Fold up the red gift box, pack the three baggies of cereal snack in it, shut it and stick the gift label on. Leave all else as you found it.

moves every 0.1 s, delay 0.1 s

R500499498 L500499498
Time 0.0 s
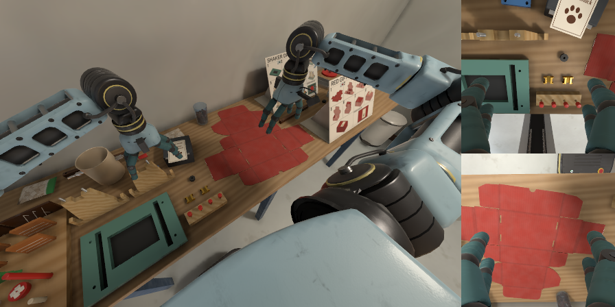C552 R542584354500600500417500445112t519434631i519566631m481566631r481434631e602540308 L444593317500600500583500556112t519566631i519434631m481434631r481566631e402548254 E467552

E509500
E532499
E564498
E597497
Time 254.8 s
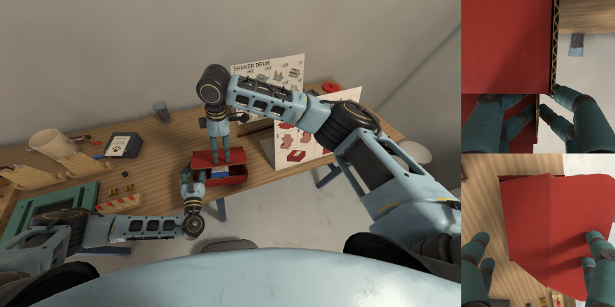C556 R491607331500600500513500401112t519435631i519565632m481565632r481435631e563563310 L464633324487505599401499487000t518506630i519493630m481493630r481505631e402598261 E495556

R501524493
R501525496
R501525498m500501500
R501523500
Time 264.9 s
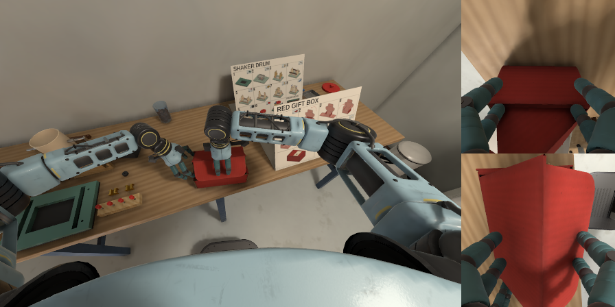C556 R492626328499599511514511402086t519450631i519553631m481552630r481450631e568572308 L456640330538592506485500599083t519550631i519450631m481449631r481551631e388568271 E495556

R500516509493500500500i500495501m500495501
R501515506i500495501 Lr500493501
R501515501500500500500m500495501
R502514497504500500500e502502499 Lm500497500
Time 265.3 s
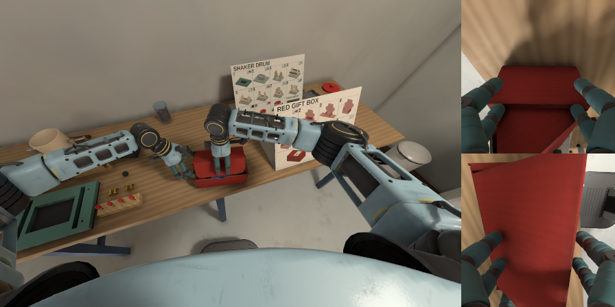C556 R491631331499600503514503401085t519450631i519551631m481551631r481450631e565574307 L456640330538592506485500599083t519550631i519450631m481449631r481551631e388568271 E495556

R502512493506500500500 Lr500492501
R503511491i500496500
R503510491502500501500 Lm500497500
Rt500503500i500496500 L503509497
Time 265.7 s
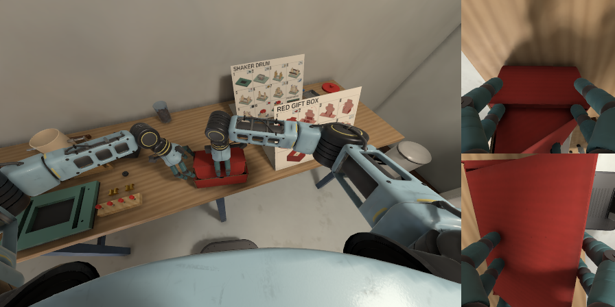C556 R491634330499600508514508401086t519448631i519550631m481550631r481448630e566575307 L456640330538592506485500599083t519550631i519450631m481449631r481551631e388568271 E495556

Rr500506501 Lm500498500
Rt500509502i500492501m500492501r500513502
Rt500509502r500514502
Rt500509501i500491500m500491500 Lm500499500
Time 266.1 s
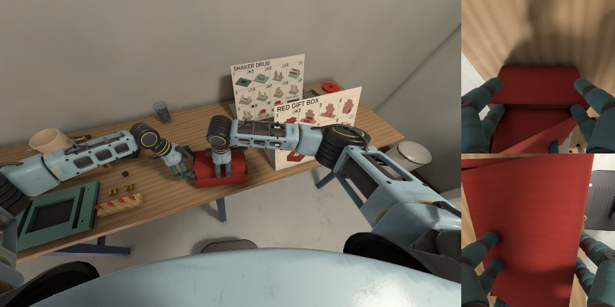C556 R492635329498599510514510401086t519446630i519548631m481548632r481446630e567575306 L456640330538592506485500599083t519550631i519450631m481449631r481550631e388568271 E495556

Rt500510501i500490500m500490500r500515501
Rt500511501i500490500m500490500r500516501
Rt500509501i500493500m500493500r500514501 Lm500500501
Rt500507501i500497500m500497500r500511501
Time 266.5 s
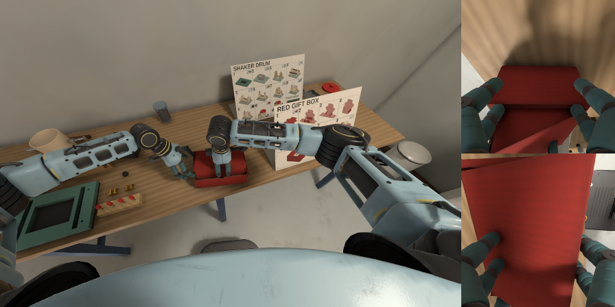C556 R492635329498599510514510402080t519448631i519544632m481544632r481448631e567575306 L456640330538592506485500599083t519550631i519450631m481449630r481550631e388568271 E495556

R502502496t500506501i500499500m500500499r500508501 Lr500492501
R503500491496500499500t500505501i500501500m500501500r500507501 Lm500501501
R504497485493500499500t500504501i500501500m500501500r500506501 Lr500491501
R504495481492500499500i500501500m500501500
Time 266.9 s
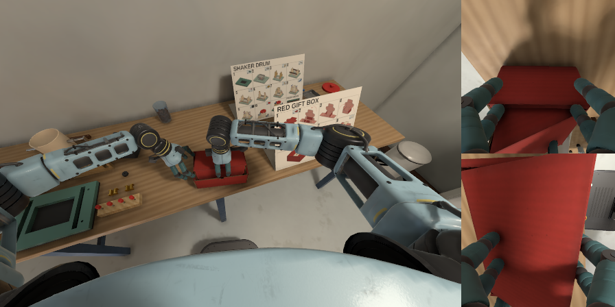C556 R492635329498600510514510401082t519447631i519545631m481545631r481448630e567575306 L456640330538592506485500599083t519550631i519450631m481448630r481550631e388568271 E495556

R504494480491500499500r500506501 Lm500503502r500493501
R503498480i500501500m500501500 Lr500495501
R503502480495499499500t500503500m500502500r500505501 Lm500505502r500501500
R502507481t500502500i500502500 Lm500507502r500505500
